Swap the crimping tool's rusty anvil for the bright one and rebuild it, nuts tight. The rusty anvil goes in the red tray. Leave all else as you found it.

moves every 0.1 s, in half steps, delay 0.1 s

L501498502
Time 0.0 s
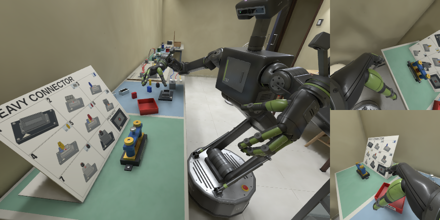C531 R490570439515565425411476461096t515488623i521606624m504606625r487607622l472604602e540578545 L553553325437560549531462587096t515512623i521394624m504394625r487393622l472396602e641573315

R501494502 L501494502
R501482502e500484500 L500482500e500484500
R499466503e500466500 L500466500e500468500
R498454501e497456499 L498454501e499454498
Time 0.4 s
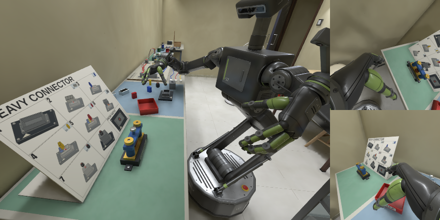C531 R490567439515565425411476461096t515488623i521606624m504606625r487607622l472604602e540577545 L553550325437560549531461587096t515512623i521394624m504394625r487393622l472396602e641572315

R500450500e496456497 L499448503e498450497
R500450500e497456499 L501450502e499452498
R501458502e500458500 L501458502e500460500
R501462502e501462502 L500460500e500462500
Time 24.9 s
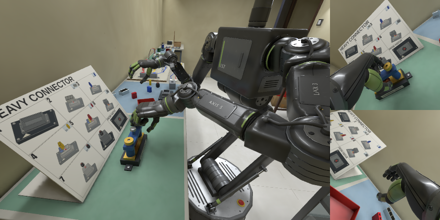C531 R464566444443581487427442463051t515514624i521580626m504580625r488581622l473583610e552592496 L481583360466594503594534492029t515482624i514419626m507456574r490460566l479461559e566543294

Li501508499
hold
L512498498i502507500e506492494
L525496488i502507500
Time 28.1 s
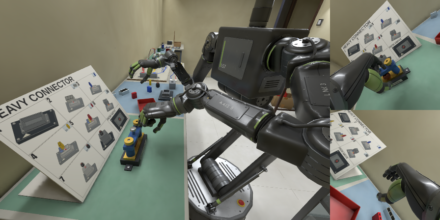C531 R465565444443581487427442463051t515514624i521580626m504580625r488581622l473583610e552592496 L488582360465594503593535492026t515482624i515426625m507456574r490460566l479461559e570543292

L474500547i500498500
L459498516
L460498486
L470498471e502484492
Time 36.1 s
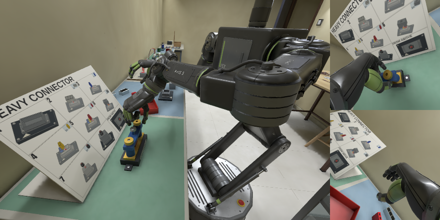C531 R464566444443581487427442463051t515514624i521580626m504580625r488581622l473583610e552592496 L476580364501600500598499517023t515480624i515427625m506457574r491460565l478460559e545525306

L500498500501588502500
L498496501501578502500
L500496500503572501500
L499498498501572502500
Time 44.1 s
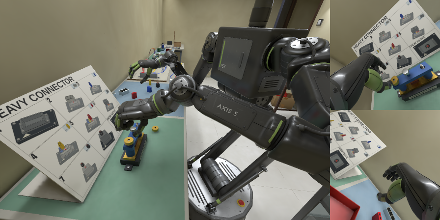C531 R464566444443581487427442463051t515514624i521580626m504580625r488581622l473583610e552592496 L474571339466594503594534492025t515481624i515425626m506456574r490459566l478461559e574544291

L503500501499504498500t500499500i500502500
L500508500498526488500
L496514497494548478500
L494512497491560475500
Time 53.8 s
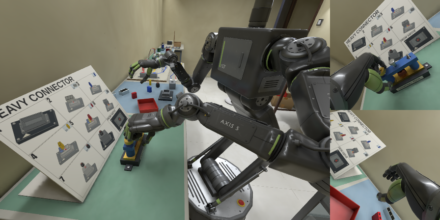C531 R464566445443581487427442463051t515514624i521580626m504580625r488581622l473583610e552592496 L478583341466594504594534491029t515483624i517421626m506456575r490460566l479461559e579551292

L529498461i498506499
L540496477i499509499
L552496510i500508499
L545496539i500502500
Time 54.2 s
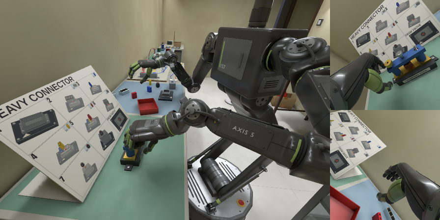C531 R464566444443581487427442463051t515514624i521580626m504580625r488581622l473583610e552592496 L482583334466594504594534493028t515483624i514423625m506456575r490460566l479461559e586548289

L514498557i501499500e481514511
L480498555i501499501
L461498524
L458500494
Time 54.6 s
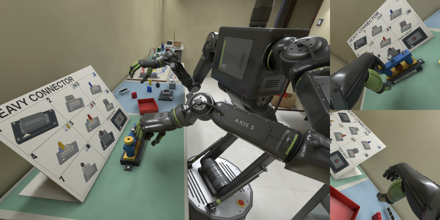C531 R465566444443581487427442463051t515514624i521580626m504580625r488581622l473583610e552592496 L485583343466594504594535493027t515483624i515424625m506456575r490460566l479461559e583551290

L466498476
L479498466
L496498456i498497500
L512498452
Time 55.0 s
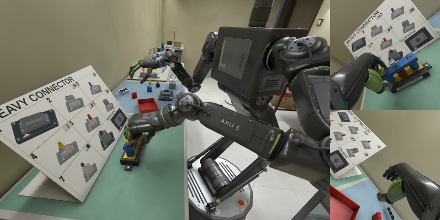C531 R464566445443581487427442463051t515514624i521580626m504580625r488581622l473583610e553592496 L478583342466594504594534491028t515483624i517422626m506456575r490460566l479461559e579551292

L528498459i497506499
L540498477i499509499
L550496511i500508499
L545496539i501502500
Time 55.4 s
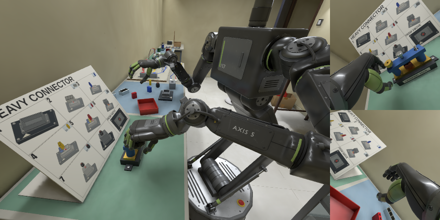C531 R464566444443581487427442463051t515514624i521580626m504580625r488581622l473583610e552592496 L482583334466594504594534493028t515483624i514423625m506456575r490460566l479461559e586548289

L515496556i501499500
L482498554
L461500524
L455500493
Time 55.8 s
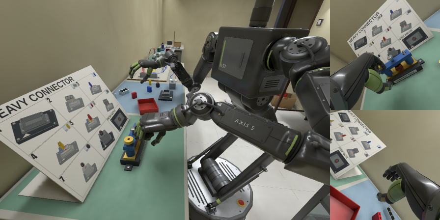C531 R465566444443581487427442463051t515514624i521580626m504580625r488581622l473583610e552592496 L486583344466594504594535492028t515483624i515424625m506456575r490460566l479461559e584551291

L464498477
L479496466i499498501e498484492
L496498456
L509498456
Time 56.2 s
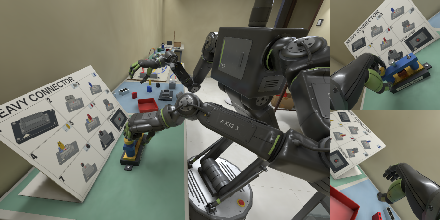C531 R464566445443581487427442463051t515514624i521580626m504580625r488581622l473583610e552592496 L478583341466594504594534491029t515483624i517422625m506456575r490460566l479461559e579551292

L512498473i498506499
Li499508499
Li500508499
L505498502i501508500
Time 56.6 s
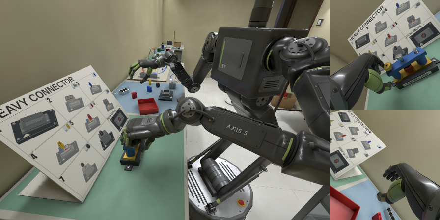C531 R464566444443581487427442463051t515514624i521580626m504580625r488581622l473583610e552592496 L479583335466594504594534492030t515483624i514420625m506456575r490460566l479461559e582549290

hold
Li502507500
Li502507499
Li502507499
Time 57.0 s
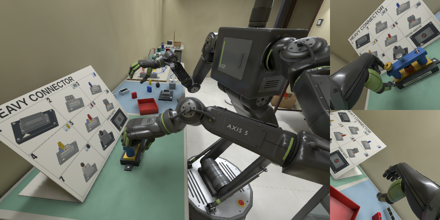C531 R464566444443581487427442463051t515514624i521580626m504580625r488581622l473583610e552592496 L479583335466594503594535493029t515483624i514422626m506456574r490460566l479461559e582549290

Li502507499
hold
L507500505
L519500496i501506500
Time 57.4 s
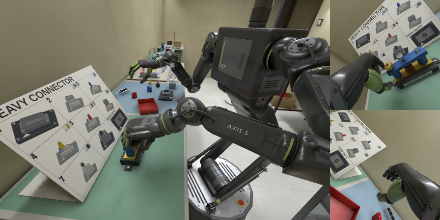C531 R464566444443581487427442463051t515514624i521580626m504580625r488581622l473583610e552592496 L479583335466594503594535493028t515483624i515424625m506456574r490460566l479461559e582549290

L532500491
L546498508
L551496533i500501500
L522496552i499496500
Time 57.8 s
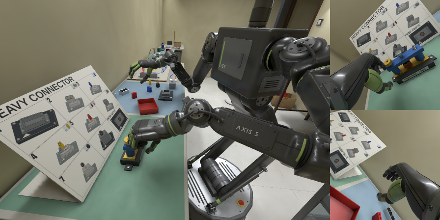C531 R464566444443581487427442463051t515514624i521580626m504580625r488581622l473583610e552592496 L484583335466594504594534493025t515483624i516429625m506456574r490460566l479461559e587548288

L487498558i499495500
L463500532
L454500500i500498500
L463498479
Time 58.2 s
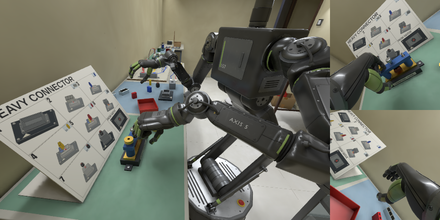C531 R464566444443581487427442463051t515514624i521580626m504580625r488581622l473583610e552592496 L483583344466594504594534492027t515483624i515425625m506456575r490460566l479461559e581552292

L477498467
L494498460
L508498454e524476482
L525496458i498505500
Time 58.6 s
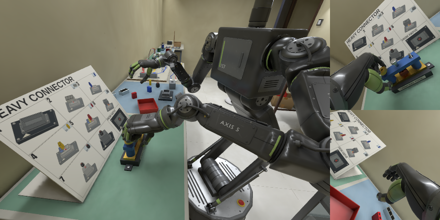C531 R464566445443581487427442463051t515514624i521580626m504580625r488581622l473583610e552592496 L478583340466594504594534492030t515483624i516419626m506456575r490460566l479461559e580551292

L538496469i499508500
L549498502i500509499
L551496533i500504499
L521498554i501500500
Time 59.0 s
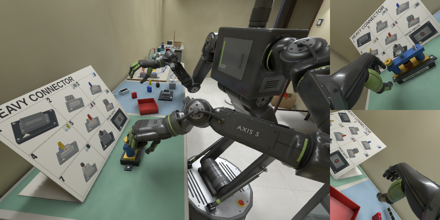C531 R465566444443581487427442463051t515514624i521580626m504580625r488581622l473583610e552592496 L485583334466594504594535493028t515483624i514424625m506456575r490460566l479461559e587547288

L487498558
L463498532
L455498498
L462498478
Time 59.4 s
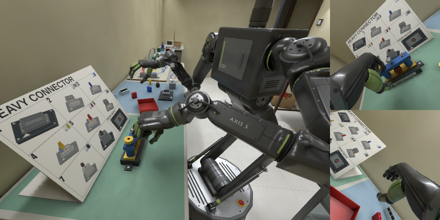C531 R464566444443581487427442463051t515514624i521580626m504580625r488581622l473583610e552592496 L484583344466594503594534492027t515483624i515424625m506456575r490460566l479461559e581552291

L476498470
L494500460i498497500
L508500454
L525498458i497505499
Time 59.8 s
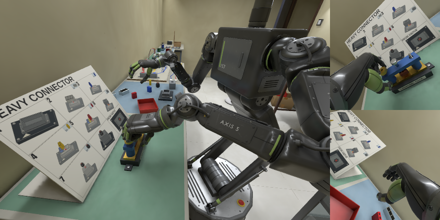C531 R464566445443581487427442463051t515514624i521580626m504580625r488581622l473583610e552592496 L478583340466594504594534492030t515483624i516419626m506456575r490460566l479461559e579551291

L539496471i498508499
L549496502i500507500
L548496533i501502500
L521498554i501500500e488510507
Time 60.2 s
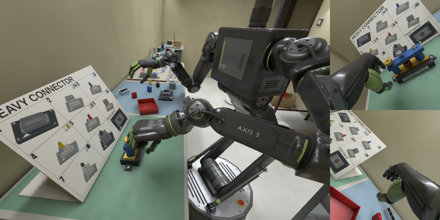C531 R465566444443581487427442463051t515514624i521580626m504580625r488581622l473583610e552592496 L485583334466594504594535493028t515483624i514424625m506456574r490460566l479461559e587548288

L487498558i501499500e456520520
L463498532
L456500499
L463500479
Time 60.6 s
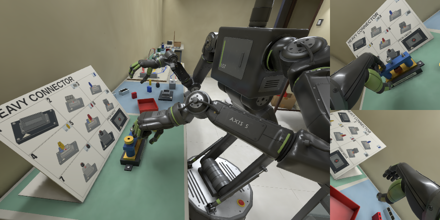C531 R464566444443581487427442463051t515514624i521580626m504580625r488581622l473583610e552592496 L484583344466594504594534492027t515483624i515424625m506456575r490460566l479461559e581551291

L475498468
L494498460
L510498460i499504500
L509498467i499506500
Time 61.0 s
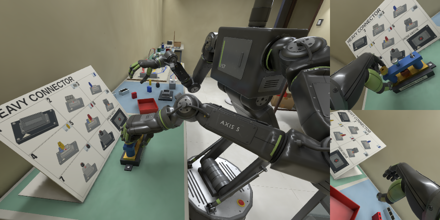C531 R464566445443581487427442463051t515514624i521580626m504580625r488581622l473583610e552592496 L477583339466594504594534492030t515483624i515419625m506456575r490460566l479461559e580550291

L496498477499502498500t500497500i500501500
L479496491497520486500t500495500i501503500m500500499r500500499
L468492509493538472500t501486498i502511498m500500497r500500497l500500498
L470486519488548466500t500499500i500504500m500501500r499500500l500500501
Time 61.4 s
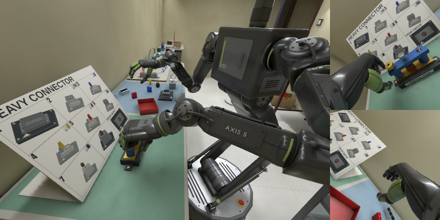C531 R465566444443581487427442463051t515514624i521580626m504580625r488581622l473583610e552592496 L477583334471595505595530486026t515480624i515422625m506456574r490460566l479461559e579546290

L483484530483556461500t500496500i500505500m500501500l500500501
L497484531486550467500t500495499i500506499m500500498r500500498l500500498
L503488521493528483500t501491498i501510498m500500497
Lt501490498i501510498m500500497
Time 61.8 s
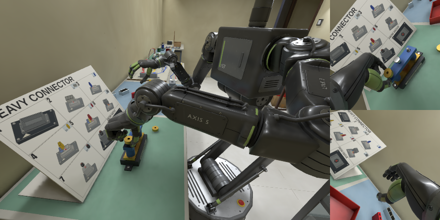C531 R464566444443581487427442463051t515514624i521580626m504580625r488581622l473583610e552592496 L473580339499600502587502450015t515474624i515431625m506457573r490460565l479461559e562537295

Lt502489498m500500497r500500497l501499498
L503498501501494502500t501488498i501509498m500500497l501499498
L501498502500486500500t501490498m500500497r500500497l500499498
L502494503500472500500t501493499i501507499m500500497r500500497l500500498
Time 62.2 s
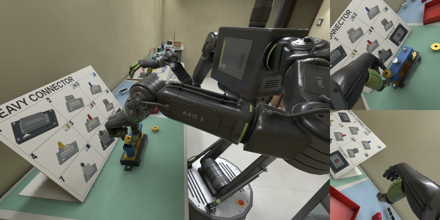C531 R464566444443581487427442463051t515514624i521580626m504580625r488581622l473583610e552592496 L473580339500600501586501448012t515472624i515433624m507457568r490460561l479460555e562537295

L502490503500450500500m500500497l500500498
L501488502501448502500t502490497i501508498r500499498l500499498
L501490502501472502500t502487496i501510497m500499498r500499498l500499498
Lt502485496i501512497
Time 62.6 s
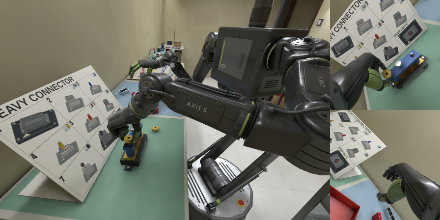C531 R464566444443581487427442463051t515514624i521580626m504580625r488581622l473583610e552592496 L473579339500600501597500476012t514472624i516434625m507457565r490460558l479459553e562537295

Lt502487497i502511497m500499498r499499499l500499499
Lt501493499i501506499r499499499
L501494502500496500500t502489497i502509497m500499499
L501484502500484500500t502490497i501507498r500499499
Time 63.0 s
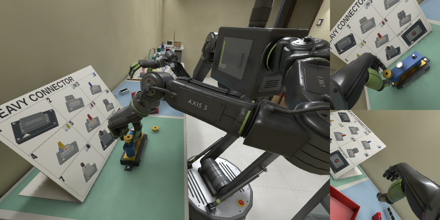C531 R464566444443581487427442463051t515514624i521580626m504580625r488581622l473583610e552592496 L473579339500600501598501480012t515472624i516434625m507455563r490458557l478458551e562537295

L503476498500478500500t501492498i500506499
L506472494500482500500
L516482480500482500500i501507498r500499500
L534504458500472500500t500490498i502511497
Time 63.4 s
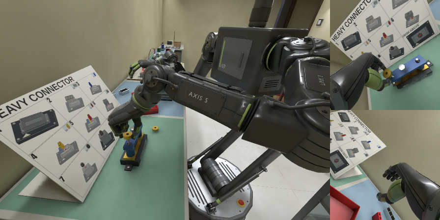C531 R464566444443581487427442463051t515514624i521580626m504580625r488581622l473583610e552592496 L474575339500600501600500492013t515471624i515433625m507455562r490458556l478458551e562535295

L548528443499464498500t500488497i502513497
L553544436500462500500t501485496i502515496
L549560440500466500500t501483495i502516495
L538574453500472500500t502481494i503518494e540520489
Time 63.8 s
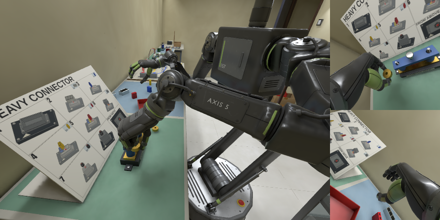C531 R464566444443581487427442463051t515514624i521580626m504580625r488581622l473583610e552592496 L483580328500600501599500517012t515471624i515434625m507455562r490457556l478458551e572537290

L527576471499478498500t501487497i502513497e523520496
L514564488499488498500t500492498i501507498e510520501
L506550499500494500500
L501536502i501508498
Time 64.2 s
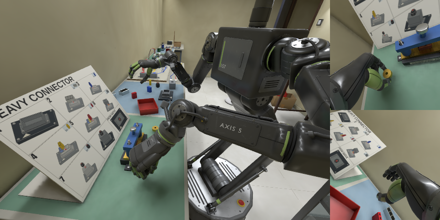C531 R464566444443581487427442463051t515514624i521580626m504580625r488581622l473583610e552592496 L489596320500600501594500533012t515471624i515433625m507455562r490457556l478458551e578542289

L503524501
hold
hold
L501498502
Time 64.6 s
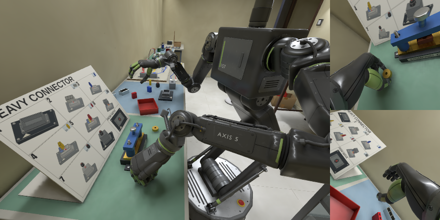C531 R464566444443581487427442463051t515514624i521580626m504580625r488581622l473583610e552592496 L489602320500600501594500534012t515471624i515433625m507455562r490457556l478458551e578544289

hold
hold
Lt500494499i501507499
Lt500498500i500503500
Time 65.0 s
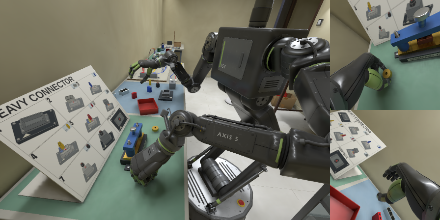C531 R464566444443581487427442463051t515514624i521580626m504580625r488581622l473583610e552592496 L489602320500600501594500534012t515471624i515433625m507455562r490457556l478458551e578544289

Lt500501500i500499500
Lt500503500i500497500
Lt500504500i500495500
Lt500508500i500493500m500501505r500500503l500500502
